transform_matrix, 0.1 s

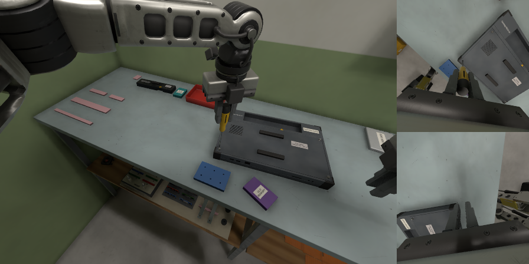R 270 -400 962, 0 0 -100, -95 31 0, 13. L 445 -78 1021, 2 1 -100, 19 -98 -1, 21. Base. Camera 120 -2 1308, 69 -2 -72, -3 -100 0
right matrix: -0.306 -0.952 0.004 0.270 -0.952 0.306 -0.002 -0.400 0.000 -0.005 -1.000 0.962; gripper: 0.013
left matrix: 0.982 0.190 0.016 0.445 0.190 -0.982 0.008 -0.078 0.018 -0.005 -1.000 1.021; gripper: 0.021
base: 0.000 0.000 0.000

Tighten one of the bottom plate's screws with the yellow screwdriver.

left matrix: 0.793 0.609 0.011 0.444 0.608 -0.793 0.015 -0.078 0.017 -0.005 -1.000 1.021; gripper: 0.000
